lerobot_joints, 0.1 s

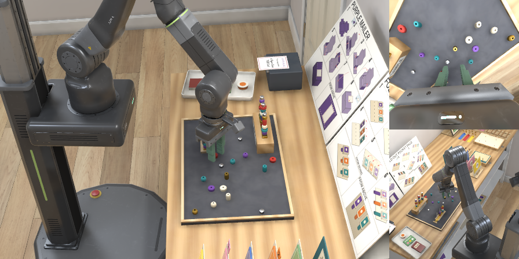R joints 22 45 94 0 41 13, 466 -234 81, 0 1 -100, -57 -82 0, 29. Torso joints 488. Camera 597 -1517 1244, -11 76 -64, 99 9 -6
{"j1.pos": 22.1, "j2.pos": 44.5, "j3.pos": 94.5, "j4.pos": 0.5, "j5.pos": 41.3, "j6.pos": 12.5, "grip.pos": 26, "t1.pos": 487.8}

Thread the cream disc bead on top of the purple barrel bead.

{"j1.pos": 26.1, "j2.pos": 48.9, "j3.pos": 88.6, "j4.pos": 0.1, "j5.pos": 42.6, "j6.pos": 8.7, "grip.pos": 26, "t1.pos": 487.8}
